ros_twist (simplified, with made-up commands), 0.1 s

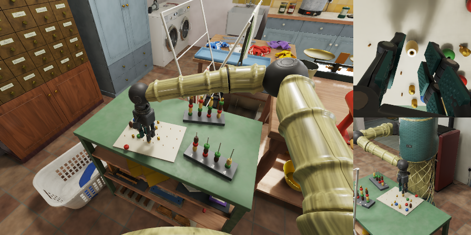R 676 140 75, 0 0 -100, 54 84 0, 30. Base. Head 0 43. Camera 134 0 681, 74 0 -68, 0 -100 0

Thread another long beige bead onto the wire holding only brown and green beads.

twist: {linear: {x: 0.006, y: 0.000, z: -0.046}, angular: {x: 0.00, y: 0.00, z: 0.00}}
gripper: {position: 0.030}
cmd_vel: {linear: {x: 0.000, y: 0.000}, angular: {z: 0.00}}
head: {pan: 0.00, tilt: 0.00}
